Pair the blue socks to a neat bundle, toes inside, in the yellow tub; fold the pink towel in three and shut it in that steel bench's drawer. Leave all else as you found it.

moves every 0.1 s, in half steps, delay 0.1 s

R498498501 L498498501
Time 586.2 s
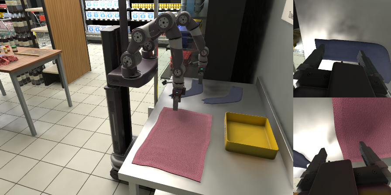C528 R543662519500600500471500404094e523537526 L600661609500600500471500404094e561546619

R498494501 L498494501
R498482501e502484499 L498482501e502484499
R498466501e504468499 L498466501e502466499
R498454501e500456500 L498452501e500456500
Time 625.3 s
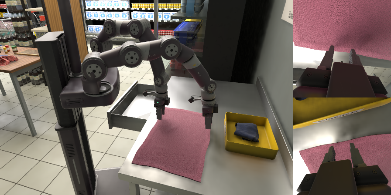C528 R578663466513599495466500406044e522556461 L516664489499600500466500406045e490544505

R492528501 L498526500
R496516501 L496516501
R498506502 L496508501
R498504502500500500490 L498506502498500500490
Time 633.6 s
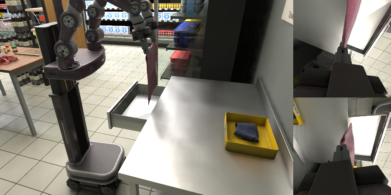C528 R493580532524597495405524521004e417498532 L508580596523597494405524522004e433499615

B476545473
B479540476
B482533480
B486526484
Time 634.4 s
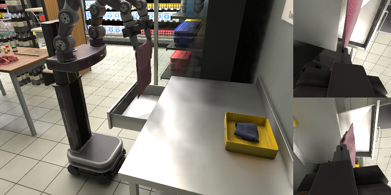C528 R482580546523597493408524529004e405498555 L502580608522597492407524530004e430499636

hold
hold
hold
hold
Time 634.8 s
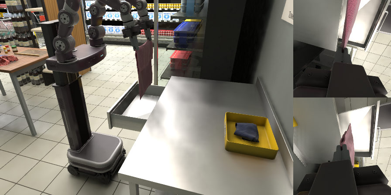C528 R483580545523597493408524530004e405498555 L502580607522597493407524530004e429499636

R499500502 L499500502
R513514500 L511514501
R527532500501500502500 L525532501
R544554501 L542554502501500502500
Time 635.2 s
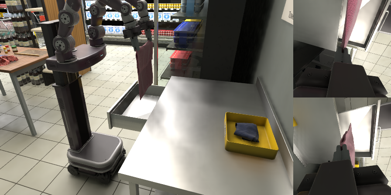C528 R487585545522597493407523529004e409500555 L506585607522597493407523530004e433501635

R551572501501500502500 L549570502
R544582499501500504500 L542580500502500501500
R532586496501500504500 L530584497503500503500
R521586494501500504500 L522584496501500504500
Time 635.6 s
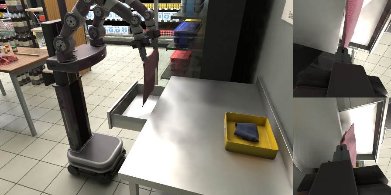C528 R496601545518598494406519529004e424510553 L515602607519598494407520530004e447510631

R515586493501500504500 L515586495501500504500
R505584496504502505500 L506584498502500506500
R492580502504502507500 L492580502502500508500
R467566510502500506500 L467568510502500508500
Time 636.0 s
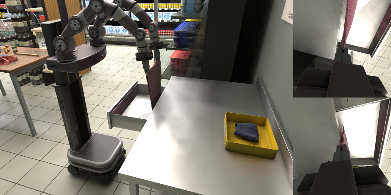C528 R497620545513599496406514530004e434521552 L517621607514599495405514529004e456521628

R444552517502500506500 L443552517502502506500
R433546520502500508500 L431544521502502506500
R431548521503500510500 L433546520504500507500
R439552519503500510500 L439552519505500511500
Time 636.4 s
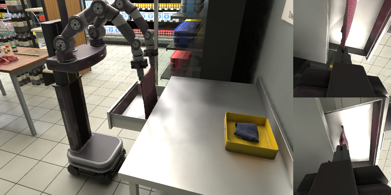C528 R484632549508600497405509530004e434522553 L504632611509600497405510530004e456522628

R444556517503500511500 L443556517504500513500
R444558517503500511500 L444558517503500511500
R441558518503500511500 L443558517503500511500
R441554518505500511500 L441556518503500511500
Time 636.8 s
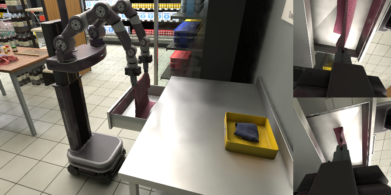C528 R472645552500600499405500530004e437527554 L492645614500600500405500530004e458527626

R441556518505500509500 L441556518503500510500
R441556518503502510500 L441556518503500510500
R443556517503500511500 L443554517503500511500
R448558516503500510500 L448558516503500510500
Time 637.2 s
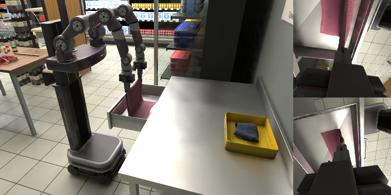C528 R458660557491600502405491530004e441535555 L477660619492600502405491530004e461535625

R458564513502500508500 L460562512502500508500
R487566504 L487566504
R515566495502500499500 L515566495499500498500
R538562487501500496500 L538562488499500496500
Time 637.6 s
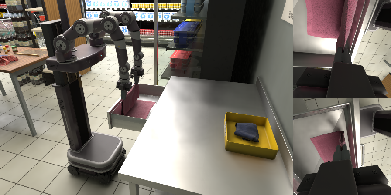C528 R457675557489599503405489530004e446548555 L477675619490599503405489530004e466548623

R549558483498500492500 L551556482498500494500
R555554481497502490500 L555554481497500490500
R557552481497502490500 L556552483497500490500
R557550481497500490500 L556550483497500490500
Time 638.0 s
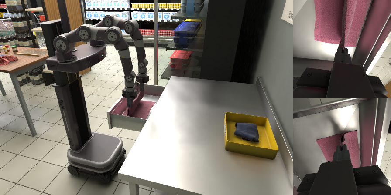C528 R468686554494600502405494530004e449563553 L487686616494600502405494530004e470562622

R555548481498500492500 L555548481497500490500
R551546482498500492500 L553546482
R547544484 L550544485498500494500
R545544484498500494500 L546544486
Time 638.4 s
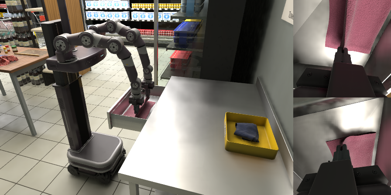C528 R480697550498600501405498530004e450577551 L499698612498600500405498530004e472577622

R543542485 L544542487498500494500
R536534489 L536534489
R527522492 L527524492
R513510496 L513510496
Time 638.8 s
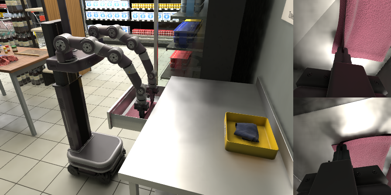C528 R488706547499600500405499530004e448591550 L507706609500600500405500530004e471590622

hold
hold
R498498499499500498500
hold
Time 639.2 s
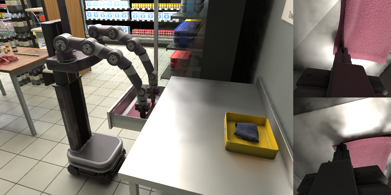C528 R488706547500600500405500530004e448591550 L507706609500600500405500530004e471590622

hold
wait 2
R500498500 L500498500
R501498498 L501498498
hold
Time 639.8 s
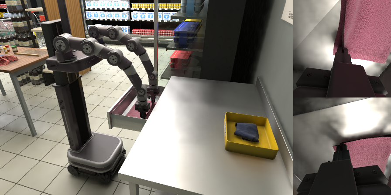C528 R488706547500600500405500530004e448591550 L508706609500600500405500530004e471590622

hold
hold
R513500496500500500514 L513500496500500500514
R527500492500500500526 L527500492500500500526
R524486491 L525488492
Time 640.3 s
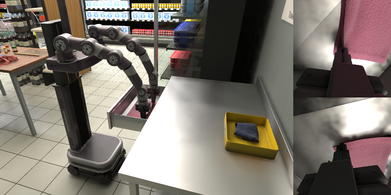C528 R491706546500600500405500530027e447595550 L510706608500600500405500530030e471594622

R517466493 L515466495
R498438501 L498436501
R481416506 L483414505
R471408509 L469408509
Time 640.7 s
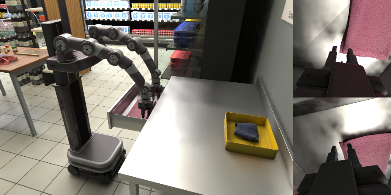C528 R493697546500600500405500530030e450581549 L513697608500600500405500530030e473580622

R467410508500498500500 L458412513502496499500
R465420502499494502500 L444420515506486500500
R465432496499488502500 L432430516510476499500
R469446488501486502500 L429444515513470500500
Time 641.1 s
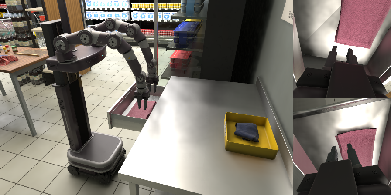C528 R486679546501600499404501527030e449559550 L503679611502600502403501523030e469557621

R473458485501484502500 L431456515513466500500
R474464485501484502500 L433464512513466500500
R474468485501484502500 L433470512513466502500
R474470483500484500500 L432478510511464503500
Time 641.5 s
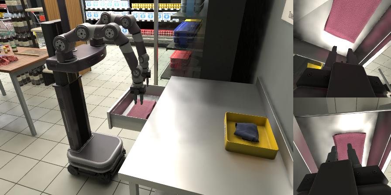C528 R480669543500600500401500513030e446550547 L487669614500599513400501495030e463547618

R474470483500482500500 L430484509509464502500
R471470480498480501500 L425490508504464501500
R466470477498480501500 L422496505502464499500
R463468474501478502500 L421500501505464494500
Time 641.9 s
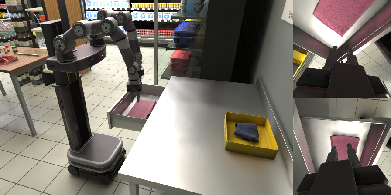C528 R475663539501600500400501501030e443542544 L473666615496599516404501471030e456542615

R460468470501478502500 L420502497505466490500
R459472468500478500500 L421502495506468486500
R462476470498478501500 L423502494510468484500
R468480476498480501500 L426504491510468484500
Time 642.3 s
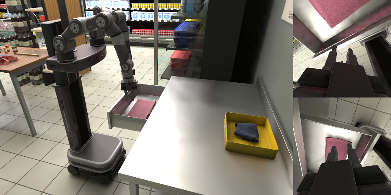C528 R467657532501600500401501483030e438535539 L456667614501598520415512448030e441543611

R474484483501484502500 L430506490511470486500
R484490488501492502500 L433510487511468486500
R494494494 L437516484509466487500
L444528479504468484500
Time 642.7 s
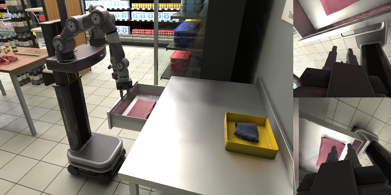C528 R462654528500600500403500474030e436533536 L441669611507595530432526431030e427546605

L452536479499470484500
L464534484498476486500
L475526487498484488500
L488514493498492494500
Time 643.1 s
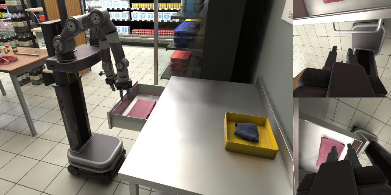C528 R462654528500600500403500474030e436533536 L432676607512594533451534420030e418554601

L496504499
hold
hold
R497498503500498500500
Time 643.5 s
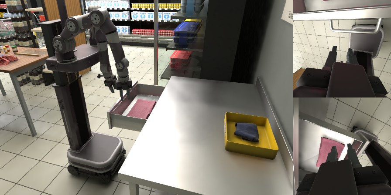C528 R462654528500600500403500474030e436533536 L431677606513594532453534419030e418555600

L498502501500498500500
L498518501499494498500
L500538500497488497500
Re506498500 L500560500496478495500
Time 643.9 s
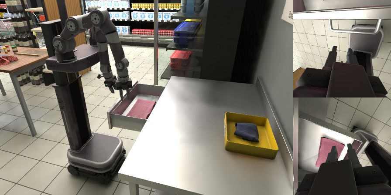C528 R462654528500600500404500473030e436532536 L431680606512594533456535417030e419559600

L502576501496474495500
L512574498496482495500
L521562494497490497500
L534542490
